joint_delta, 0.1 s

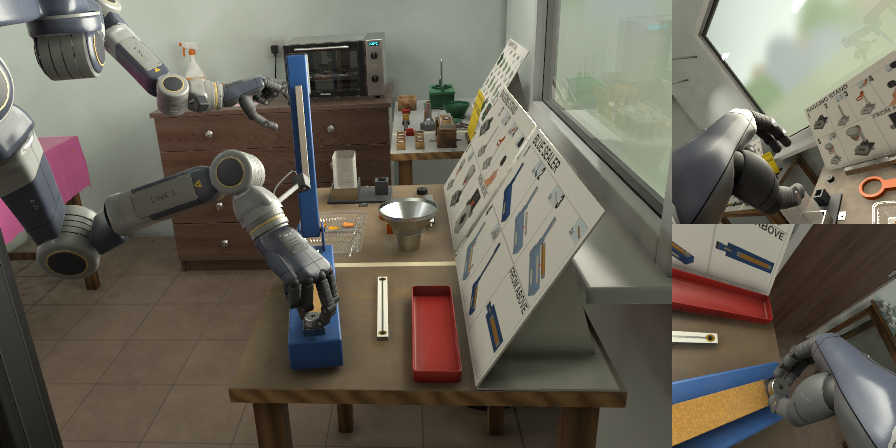R joints -65 28 66 96 -49 -77 37, 491 -189 83, -1 0 -100, 72 -70 0, 18, tips 16 31 125, 24 65 125, 6 64 125, -10 40 61, -20 39 55. L joints 93 98 -131 128 -37 -57 129, 451 379 273, 68 18 -71, -68 -18 -71, 48, tips 15 -15 124, 24 -78 125, 6 -79 125, -10 -40 66, -21 -39 59. Torso joints 636. Base. Camera 511 -1008 554, 3 93 -37, 100 -6 -7

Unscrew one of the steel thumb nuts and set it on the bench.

R535418495562747535208485t501514496i499494498m501495498r500500498l500500498 L499500500498501501500500t500500500i500500500m500500500r500500500l500500500 B500500500
